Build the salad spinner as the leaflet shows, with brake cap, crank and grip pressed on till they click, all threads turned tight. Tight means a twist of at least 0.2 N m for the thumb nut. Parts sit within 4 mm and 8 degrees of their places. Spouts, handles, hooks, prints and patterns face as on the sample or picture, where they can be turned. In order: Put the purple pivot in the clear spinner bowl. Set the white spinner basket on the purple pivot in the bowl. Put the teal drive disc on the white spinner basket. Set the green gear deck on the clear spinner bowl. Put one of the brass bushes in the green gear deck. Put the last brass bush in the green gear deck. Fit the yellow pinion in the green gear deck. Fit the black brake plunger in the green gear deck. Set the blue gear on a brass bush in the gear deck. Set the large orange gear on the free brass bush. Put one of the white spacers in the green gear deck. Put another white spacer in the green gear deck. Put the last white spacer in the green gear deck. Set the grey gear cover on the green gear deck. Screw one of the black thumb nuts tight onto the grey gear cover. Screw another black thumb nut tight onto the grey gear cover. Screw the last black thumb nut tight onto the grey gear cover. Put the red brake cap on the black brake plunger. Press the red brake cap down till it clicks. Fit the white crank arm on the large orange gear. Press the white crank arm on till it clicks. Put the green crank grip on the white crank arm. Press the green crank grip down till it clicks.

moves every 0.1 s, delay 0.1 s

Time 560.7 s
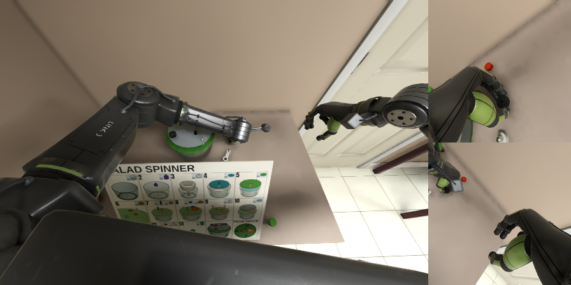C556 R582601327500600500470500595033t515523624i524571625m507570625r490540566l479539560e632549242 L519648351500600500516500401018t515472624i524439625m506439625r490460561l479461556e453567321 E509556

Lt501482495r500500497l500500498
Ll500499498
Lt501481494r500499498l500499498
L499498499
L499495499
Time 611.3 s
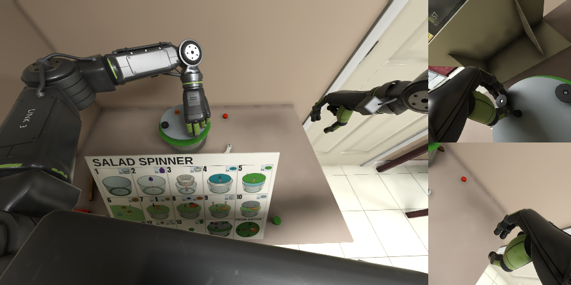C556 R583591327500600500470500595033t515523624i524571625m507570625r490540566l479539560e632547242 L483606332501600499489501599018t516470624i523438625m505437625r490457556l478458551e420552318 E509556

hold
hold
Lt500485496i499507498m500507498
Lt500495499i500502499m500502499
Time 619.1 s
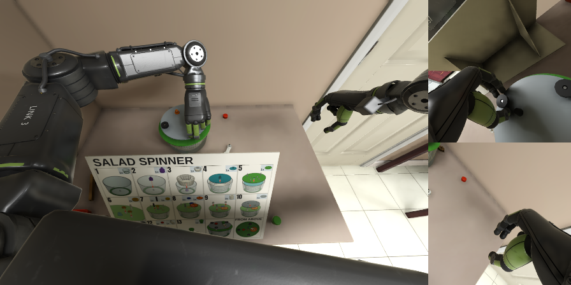C556 R583591327500600500470500595033t515523624i524571625m507570625r490540566l479539560e632547242 L483606332500600500493500600029t515476624i524431625m506433625r490457556l478458551e423550319 E509556

L498499499500464500500t500501500
L498499499500454500500e463498485
L498499499500449499500
L499499499501448499500t500499500
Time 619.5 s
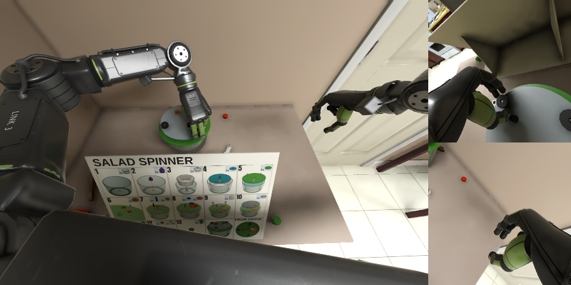C556 R583591327500600500470500595033t515523624i524571625m507570625r490540566l479539560e632547242 L483606331499600500447500585030t515477624i524431625m506433625r490457556l478458551e411550315 E509556

L499499500501449499500r500500501e464495476
L499499500500450499500
L500499500500453499500m500499500r500501501l500501501e476485480
L500499499500459499500r500500502l500502502
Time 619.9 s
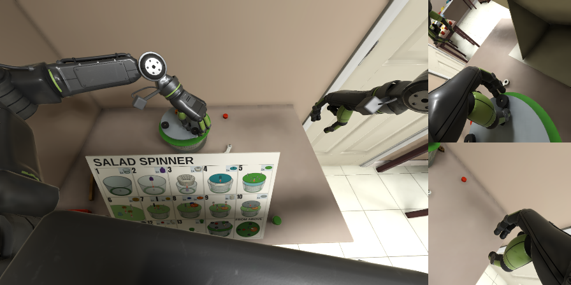C556 R583591327500600500470500595033t515523624i524571625m507570625r490540566l479539560e633547242 L483606332499600500403499525029t515476624i524431625m506433625r490457557l478458551e396548305 E509556

L500499499500464499500r500500502e490483489
L500499499500465499500m500499500r500501504l501501502
L500499498500466500500r500502503e496499496
L500499498500466500500r500500502l501500502e498515500
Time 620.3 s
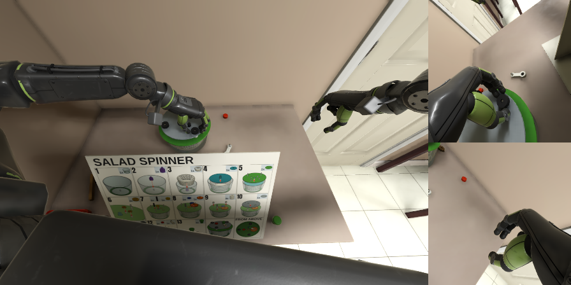C556 R583591327500600499470501595033t515523624i524571625m507570625r490540566l479539560e633547242 L483606332500600500405500469030t514476624i524431625m506431625r490458560l478460554e391541300 E509556

L499499500500464499500r500500502l500500503e501526503
Re500500501 L499499501501457499500i500499500r500500502e508532509
L499499501501453499500r500501503
L500498501501456499500r500500502l501500502
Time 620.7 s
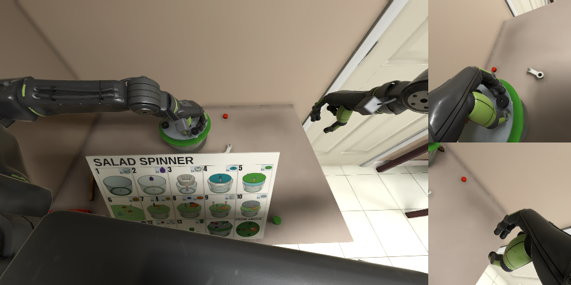C556 R583591327500600500470500595033t515523624i524571625m507570625r490540566l479539560e633547242 L483606332500600499435499424030t515476624i524431625m506431625r490459563l478460557e392551301 E509556

L501498500501466500500r500500502
L500499499500481500500
Ll500500501
hold
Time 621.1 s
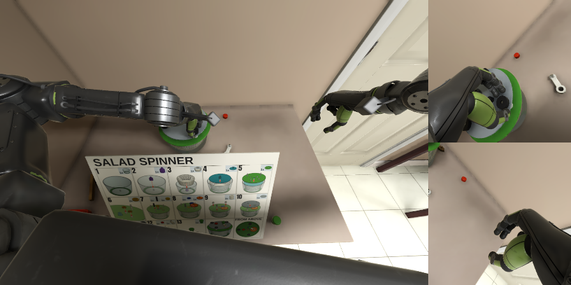C556 R583591327500600500470500595033t515523624i524571625m507570625r490540566l479539560e632547242 L483606332500600500479501402030t515476624i524430625m506431625r490459565l479460558e400554308 E509556

hold
L499499498t500496500i500504500m500504500
L499499498500500501500
Li500504500m500504500
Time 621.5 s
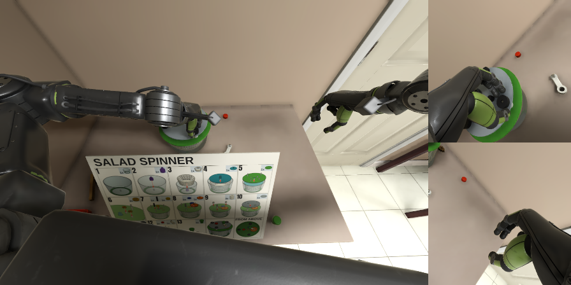C556 R583591327500600500470500595033t515523624i524571625m507570625r490540566l479539560e633547242 L483606332500600500480500402029t515475624i524431625m506432625r490459566l478460559e401554308 E509556

Lt500497500i500504500m500504500
Li500504500
Lt500502500i500505500m500499500
Lt500497499i499501499m500501499
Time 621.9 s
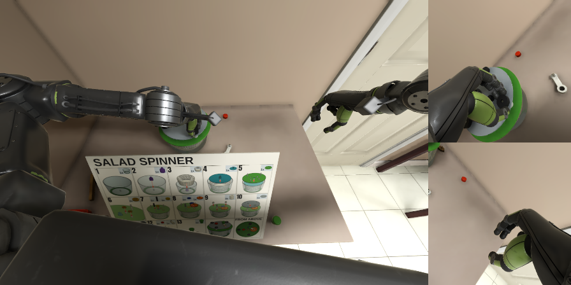C556 R583591327500600500470500595033t515523624i524571625m507570625r490540566l479539560e633547242 L483606332499600500480500402021t515472624i524436625m506436625r490459566l478460559e401554309 E509556

L499499499500503500500t501488497i499504498m500505498r500500498l501500498
L499499499500515500500t502485496i499505498m500507498r500500497
L499499499500529500500t501489498i499504499m500505499l501500497
L499499499500541500500t500488497i499505499m500506498r500500497
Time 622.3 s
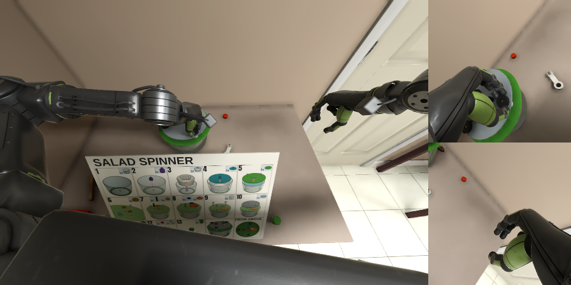C556 R583591327500600500470500595033t515523624i524571625m507570625r490540566l479539560e632547242 L483606332499600500465500406019t516471624i524437625m506436625r490459563l479460557e399554307 E509556

L499500499500547500500t500487497i499506499r500500497l500500498e478485481
Re499500501 L499500499500544500500t500486496i499508498m500507497l500500498e487474488
L500500499500539500500t500484495m500508497r500500497l500499498e496476495
L500500499500536500500t500483494i499509497m500509496l500499498
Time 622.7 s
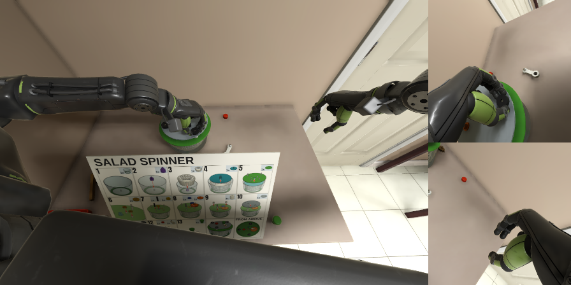C556 R583591327500600500470501595033t515523624i524571625m507570625r490540566l479539560e633547242 L483606332499600500416499445018t516470624i524437625m506436625r490460560l479460554e390548300 E509556

L500500499500536500500i499508497r500499497l500499498
L500500499500536500500m499508497l500499498
L499500499500538500500e513506512
L499500498500543500500i498507498r500499499l500499499
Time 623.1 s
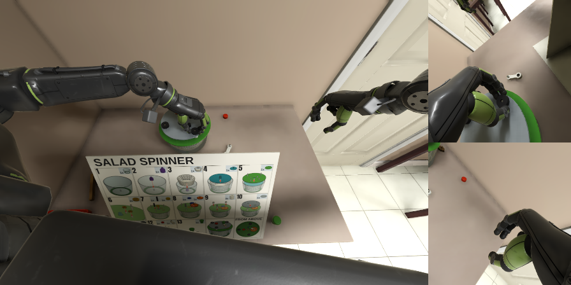C556 R583591327500600500470500595033t515523624i524571625m507570625r490540566l479539560e633547242 L483606332500600500400500495018t516470624i524438625m506437624r490459557l478459552e391546301 E509556

L500500498500548501500
L500500498500551500500e532508525
L500500498500552500500t499483495r499499499
L500500498500552501500
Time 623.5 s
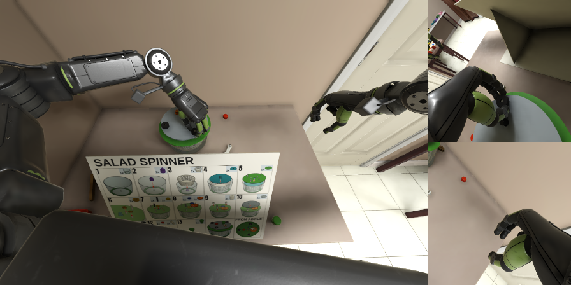C556 R583591327500600500470501595033t515523624i524571625m507570625r490540566l479539560e633547242 L483606332501600500421500561018t516470624i523437625m505437624r490458557l478458551e401550309 E509556

L500500499500551501500e543501522
L500500499500546501500
L500500499501538501500
L500500499501523500500
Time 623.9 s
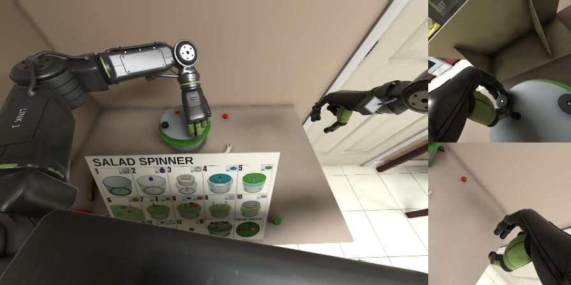C556 R583591327500600500470500595033t515523624i524571625m507570625r490540566l479539560e633547242 L483606332501600499479501598018t515471624i523437625m505437624r489457556l478458551e418550318 E509556

hold
L499500498
hold
Lt499486496i499505498m500505498
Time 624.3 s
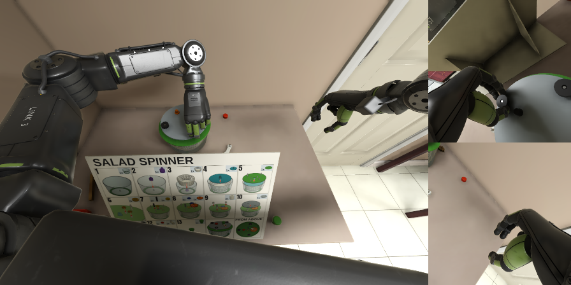C556 R583591327500600500470500595033t515523624i524571625m507570625r490540566l479539560e633547242 L483606331501600500492501600018t516471624i523438625m505437624r489457556l478458551e422551319 E509556

Lt499495499i500502500m500502500
Lt500501500i500499500m500499500
Lt500503500i500497500m500497500
Lt500503500i500495500m500495500
hold
Lt500502500i500498500m500498500
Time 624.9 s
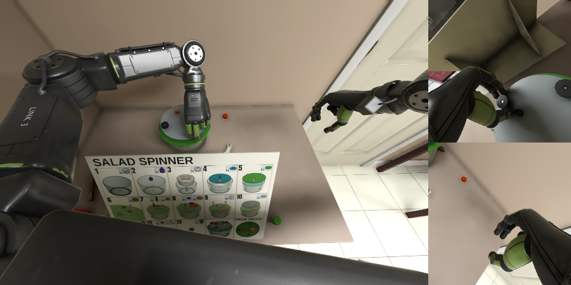C556 R583591327500600500470500595033t515523624i524571625m507570625r490540566l479539560e633547242 L483606331501600500492500600026t516474624i523433625m505433625r489457556l478458551e422551319 E509556

hold
L499499500500498500500t499502500
L499499500500485500500e490497497
L498500500500470500500m500499500r500501501l500501501
L498500499500459500500i500499500r500501502
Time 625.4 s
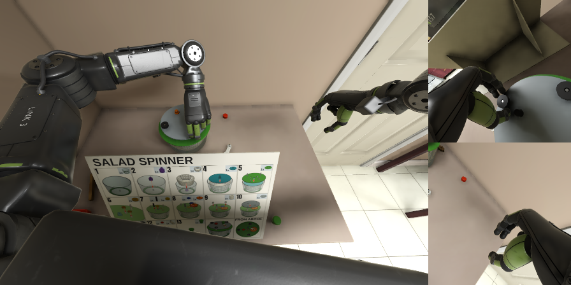C556 R583591327500600500470500595033t515523624i524571625m507570625r490540566l479539560e632547242 L483606331500600500483500599029t515476624i523432625m505432625r489457556l478458551e420550319 E509556

L498499499500452499500r500500503l500501501e461499483
L498499499500449499500t501499500r500500503l500500501
L499499499500448499500l501500501
L499500499500449499500r500501503l501500501e465492475
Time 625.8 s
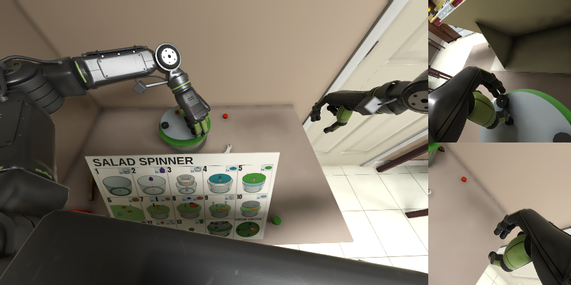C556 R583591327500600500470500595033t515523624i524571625m507570625r490540566l479539560e633547242 L483606332500600500425500567030t515476624i523431625m505431625r490458559l477459552e405550311 E509556

L499499499501450499500m501499500l500500502
L500499499501456499500e480484482
L500499499500462499500r500500501
L500499499500465500500r500500501l501500502
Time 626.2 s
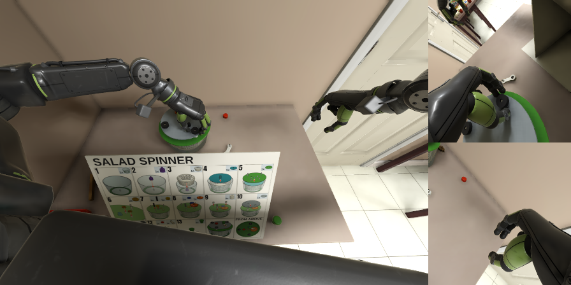C556 R583591327500600500470500595033t515523624i524571625m507570625r490540566l479539560e633547242 L483606332500600501400499501029t515476624i523431625m506431625r490459562l478459554e393545302 E509556

L500500499500465500500t500501500i500499500r500500502
L500499499500465499500e498506498
L499499499500465499500l500501501e500521501
L499499500500460499500r500501501e505532507
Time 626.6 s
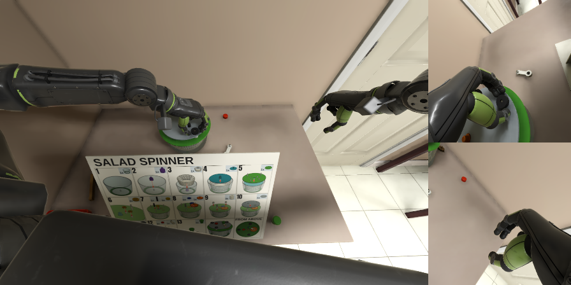C556 R583591327500600500470500595033t515523624i524571625m507570625r490540566l479539560e633547242 L483606332499600500413499451031t515476624i524431625m506431625r490459564l478459556e390543300 E509556

Re500498500 L499499501500454499500i500499500r500501502l501502503e515529514
L500499501501454499500t500493499i500502500m500503500r500500501l501501502
L501498500501460500500t501486497i499506499m500506498r500499497l501500499
L500499499500475500500t500501501i500500501m500499501r500500501l500500501
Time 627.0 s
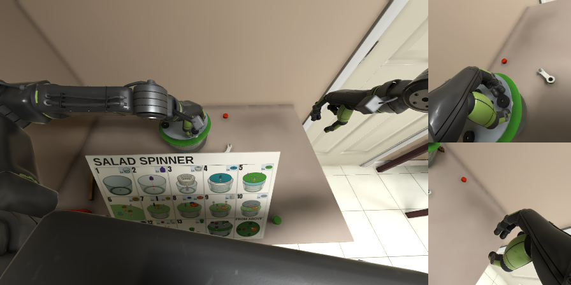C556 R583590328500600500470500595033t515523624i524571625m507570625r490540566l479539560e633546242 L483606332500600500458500409029t515475624i523430625m506431625r490460565l479461559e396553305 E509556

L500499499500490500500t500506502
L499499499t500508501i501497500r500500502
Lt500503500
Lt500495500i500505500m500504500
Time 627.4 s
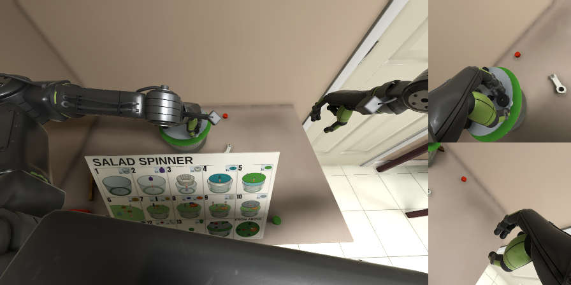C556 R583591327500600500470500595033t515523624i524571625m507570625r490540566l479539560e632546242 L483606332500600500479500402030t515476625i524431626m506431626r490460566l478461560e401554309 E509556

L500499500t500490500i500511500m500506500
L501499501t500495500i500507500m500506500
Lt500498500i500499500m500506500
Lt501495499i499503499m500502499
